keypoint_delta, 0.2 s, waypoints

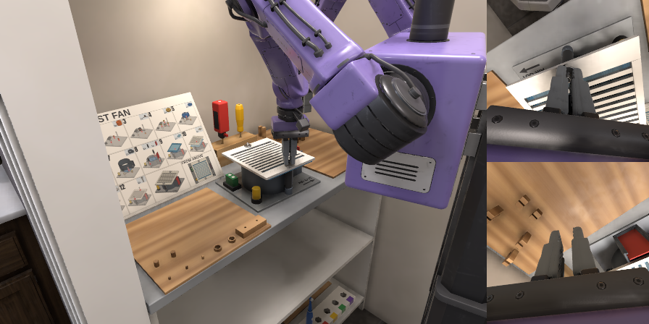R 207 348 1135, 0 100 1, 23 1 -97, 16. L 109 401 831, -1 100 1, -100 -1 -6, 8. Base. Camera 522, -2 44 90, 100 5 0

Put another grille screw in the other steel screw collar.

R500500500 L500507500508500501492500500 B500500500
